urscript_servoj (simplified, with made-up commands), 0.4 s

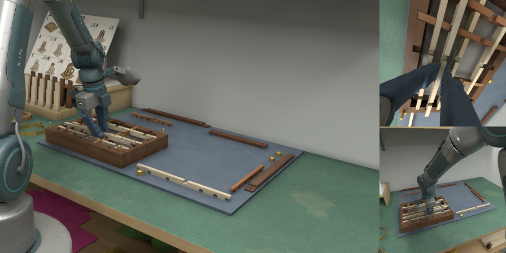R joints -22 17 117 -10 36 120, 505 168 63, 21 -3 -98, 98 1 21, 9. Torso joints 78. Base. Camera -371 -696 506, 80 51 -32, 55 -83 6
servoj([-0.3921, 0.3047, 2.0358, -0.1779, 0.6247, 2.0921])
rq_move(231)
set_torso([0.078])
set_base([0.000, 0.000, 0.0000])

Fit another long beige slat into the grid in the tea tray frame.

servoj([-0.3941, 0.3101, 2.0372, -0.1804, 0.6193, 2.0965])
rq_move(255)
